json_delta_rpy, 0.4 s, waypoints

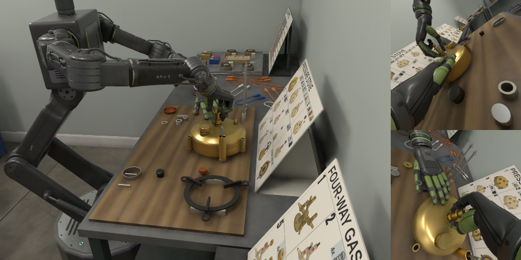R 547 -290 113, -1 0 -100, 72 70 0, 19, tips 15 30 124, 25 64 125, 6 64 125, -10 40 62, -21 39 55. L 511 -152 30, 7 -37 -93, -17 91 -38, 30, tips 55 -104 74, 27 -143 97, 4 -154 101, -17 -145 97, -40 -123 85. Base. Camera 492 -1297 601, -2 89 -46, 100 -1 -5

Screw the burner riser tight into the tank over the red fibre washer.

{"right": {"position": {"x": 0.3, "y": 0.7, "z": -0.6}, "rotation": {"roll": -0.2, "pitch": 0.0, "yaw": -31.0}, "grip": 0.05, "thumb": {"thumb_x": 2.0, "thumb_y": 20.6, "thumb_z": -6.9}, "index": {"index_x": -2.2, "index_y": -11.6, "index_z": -3.1}, "middle": {"middle_x": -0.4, "middle_y": -9.8, "middle_z": -3.2}, "ring": {"ring_x": 0.1, "ring_y": 1.0, "ring_z": -4.3}, "little": {"little_x": 0.0, "little_y": 0.1, "little_z": -2.3}}, "left": {"position": {"x": -2.9, "y": 3.7, "z": -16.6}, "rotation": {"roll": 4.4, "pitch": 1.5, "yaw": -0.4}, "grip": 0.16, "thumb": {"thumb_x": -0.3, "thumb_y": -0.4, "thumb_z": 0.1}, "index": {"index_x": -0.2, "index_y": 1.7, "index_z": 1.8}, "middle": {"middle_x": 0.1, "middle_y": 29.9, "middle_z": 22.8}, "ring": {"ring_x": 0.0, "ring_y": 2.0, "ring_z": 3.0}, "little": {"little_x": -0.1, "little_y": 0.0, "little_z": 0.0}}, "base": {"forward": -0.1, "left": -0.1, "turn_left": 0.0}}
